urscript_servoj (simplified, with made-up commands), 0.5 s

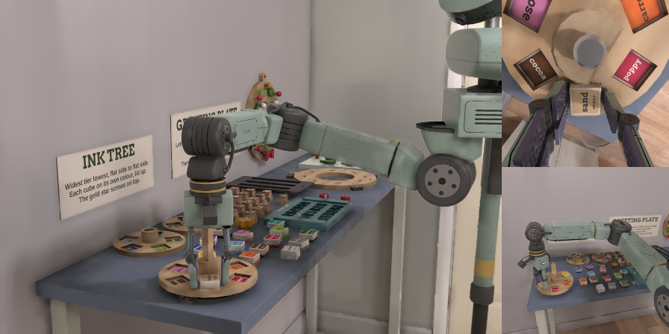R joints 17 104 -86 95 -76 93 -25, 669 280 49, 0 0 -100, -97 -24 0, 42. Torso joints 561. Camera 445 1316 450, 14 -97 -19, -99 -14 0
servoj([0.2909, 1.8085, -1.4934, 1.6626, -1.3246, 1.6239, -0.4299])
rq_move(167)
set_torso([0.561])

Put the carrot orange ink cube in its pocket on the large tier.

servoj([0.4296, 1.8715, -1.4040, 1.8766, -1.2332, 1.6312, -0.1821])
